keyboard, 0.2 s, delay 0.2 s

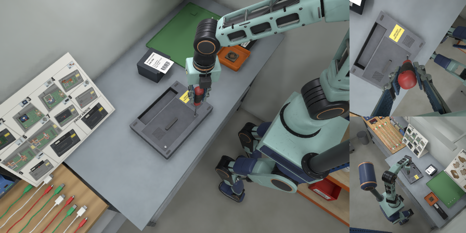R 86 694 426, 1 100 0, 99 -1 14, 31. Base. Camera 884, 0 89 45, 100 0 0

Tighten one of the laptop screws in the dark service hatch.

> r4 x9
